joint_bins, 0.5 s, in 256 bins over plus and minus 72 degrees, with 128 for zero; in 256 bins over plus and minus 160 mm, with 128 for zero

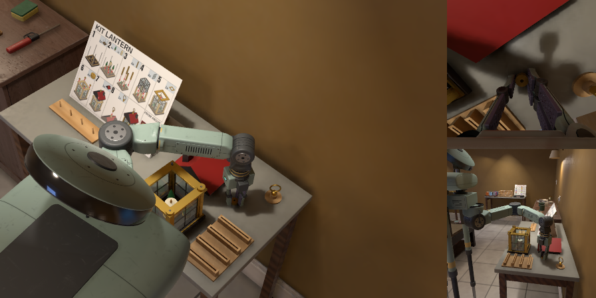R joints -51 95 92 111 86 87 -112, 689 -38 22, -1 0 -100, 79 -62 -1, 23. Torso joints 619. Base. Camera -302 -489 1504, 58 30 -75, 54 -84 8

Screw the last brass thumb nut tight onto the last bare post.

114 141 111 132 110 138 108 41 128 128 128 128
